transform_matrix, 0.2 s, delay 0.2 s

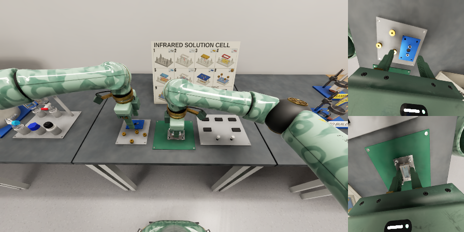R 480 -7 30, 1 1 -100, -100 1 -1, 22. L 523 178 58, 1 -1 -100, 100 -1 1, 62. Base. Head 1 49. Camera 192 1 462, 66 1 -75, 1 -100 0
right matrix: -0.012 -1.000 0.006 0.480 -1.000 0.012 0.008 -0.007 -0.008 -0.006 -1.000 0.030; gripper: 0.022
left matrix: 0.011 1.000 0.008 0.523 1.000 -0.011 -0.008 0.178 -0.008 0.008 -1.000 0.058; gripper: 0.062
base: 0.000 0.000 0.000
head: 0.009 0.851

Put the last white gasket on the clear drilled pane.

right matrix: -0.012 -1.000 0.006 0.481 -1.000 0.012 0.008 -0.007 -0.008 -0.006 -1.000 0.030; gripper: 0.037
